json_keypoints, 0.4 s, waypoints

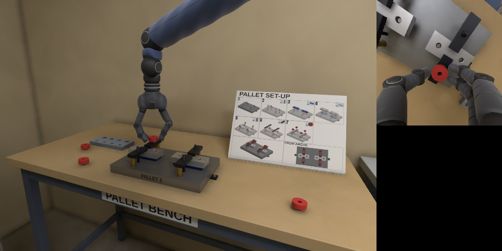R 660 -320 961, 0 0 -100, -19 98 0, 40, tips 0 -32 177, 15 31 178, -15 30 178. Base. Camera -187 -543 1239, 96 10 -26, 10 -99 1
{"arm": {"points": [660.2, -320.3, 1080.7, 666.1, -349.4, 960.6, 654.5, -290.6, 960.8], "thumb": [0.0, -32.1, 176.9], "index": [15.2, 30.5, 178.1], "middle": [-15.2, 30.1, 178.2]}, "base": [0.0, 0.0, 0.000]}

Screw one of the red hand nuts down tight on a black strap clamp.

{"arm": {"points": [662.1, -319.9, 1081.2, 686.8, -335.8, 961.0, 636.5, -302.9, 961.4], "thumb": [0.0, -31.3, 176.8], "index": [15.2, 30.3, 178.0], "middle": [-15.2, 29.7, 178.1]}}
